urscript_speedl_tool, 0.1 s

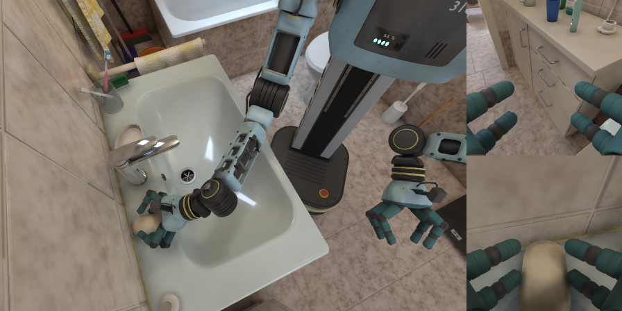R -222 607 113, -87 46 -17, -19 0 98, 39, tips 19 -29 115, 19 26 114, -19 31 115, -19 -31 115. L 370 538 60, -10 41 -91, -99 -1 10, 57, tips 19 37 119, 19 -37 119, -19 -37 119, -19 37 119. Camera 651, 0 89 45, 100 -1 0

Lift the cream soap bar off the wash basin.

speedl(in_tool([0.003, 0.003, -0.014, 0.00, 0.00, 0.00]), a=5) # right
rq_move(166) # right
set_thumb([0.000, 0.000, 0.000]) # right
set_index([0.000, 0.000, 0.000]) # right
set_middle([0.000, 0.000, 0.000]) # right
set_ring([0.000, 0.000, 0.000]) # right
speedl(in_tool([0.000, 0.000, 0.000, 0.00, 0.00, 0.00]), a=5) # left
rq_move(125) # left
set_thumb([0.000, 0.000, 0.000]) # left
set_index([0.000, 0.000, 0.000]) # left
set_middle([0.000, 0.000, 0.000]) # left
set_ring([0.000, 0.000, 0.000]) # left
